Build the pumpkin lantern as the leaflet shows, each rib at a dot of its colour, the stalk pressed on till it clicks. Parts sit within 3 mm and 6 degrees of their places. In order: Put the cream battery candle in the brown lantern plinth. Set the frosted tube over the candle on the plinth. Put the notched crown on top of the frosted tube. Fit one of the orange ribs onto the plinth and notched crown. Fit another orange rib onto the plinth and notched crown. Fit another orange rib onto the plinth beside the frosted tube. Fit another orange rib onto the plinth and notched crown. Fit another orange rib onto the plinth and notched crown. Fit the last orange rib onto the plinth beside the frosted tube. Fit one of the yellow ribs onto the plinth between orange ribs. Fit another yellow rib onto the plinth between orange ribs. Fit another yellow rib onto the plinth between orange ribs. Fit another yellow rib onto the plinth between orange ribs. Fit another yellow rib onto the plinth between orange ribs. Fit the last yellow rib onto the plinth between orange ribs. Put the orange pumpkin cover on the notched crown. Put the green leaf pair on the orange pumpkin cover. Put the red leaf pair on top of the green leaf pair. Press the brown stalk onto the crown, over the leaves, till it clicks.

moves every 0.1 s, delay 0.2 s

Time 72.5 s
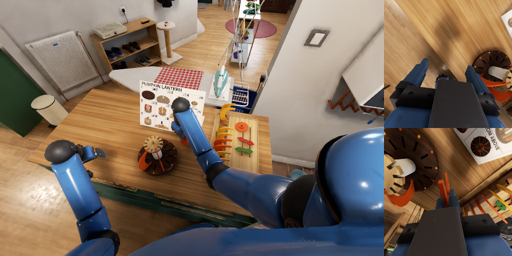C553 R484677366500600501562499578010e525640300 L388664327481593532586500551094e434649248

R476508484499466500500
R481508487499472500500
R486510491500480500500
R492512495500489501500
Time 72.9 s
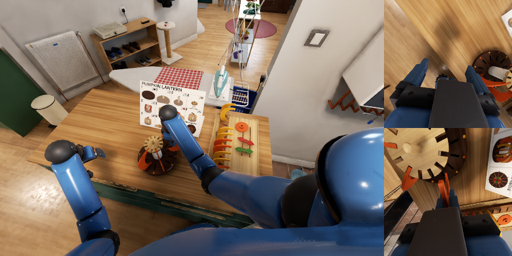C553 R474681359500600500515500599010e521640297 L388664327481593532586500551094e434649248

R498513498
R500510500
R501506500
R500503500
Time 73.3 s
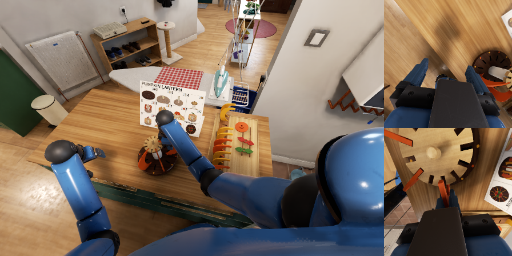C553 R471686357500600499505501600010e521640296 L388664327481593532586500551094e434649248

hold
hold
hold
R501500500501500499500
R502501500
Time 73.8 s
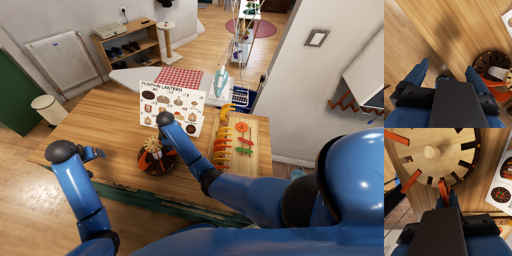C553 R471687357500600499505501600010e521641296 L388664327481593532586500551094e434649248

R501504500
R501506500
R500506500
R500507500
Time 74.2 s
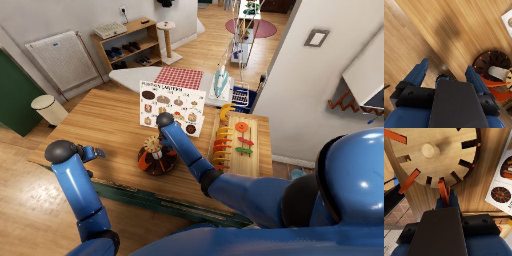C553 R472689358500600500505500600010e521641296 L388664327481593532586500551094e434649248

R500510500
R500512500
R500508500
hold
